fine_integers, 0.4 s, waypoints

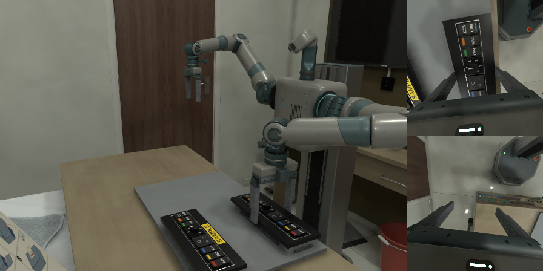R 382 -502 255, 0 0 -100, 0 100 0, 128. L 487 392 50, 0 -1 -100, -100 -5 0, 114. Base. Camera 1018 1086 545, -39 -88 -28, -92 40 1
38186,-50221,25472,-1,-31407,-48,12800,48674,39245,5033,22692,-21650,57,11405,0,0,0

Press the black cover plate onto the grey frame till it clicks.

38361,-50108,25518,0,-31406,-27,12800,48712,39295,5028,22701,-21651,167,12605,3,2,-4
